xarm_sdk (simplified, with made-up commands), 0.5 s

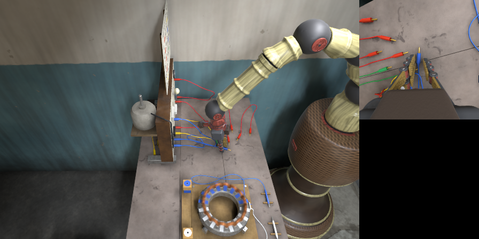R 594 65 23, -21 -6 -98, 25 96 -12, 22. Base. Camera 764 782 984, 3 -68 -73, -100 -1 -3
arm.set_servo_cartesian([593.6, 64.9, 23.3, -173.3, -10.5, 164.1])
arm.set_gripper_position(144)
base.move(0.0, 0.0, 0.0)

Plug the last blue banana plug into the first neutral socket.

arm.set_servo_cartesian([594.8, 63.9, 20.5, -172.9, -10.1, 163.9])
arm.set_gripper_position(3)
base.move(0.0, -0.1, 0.0)
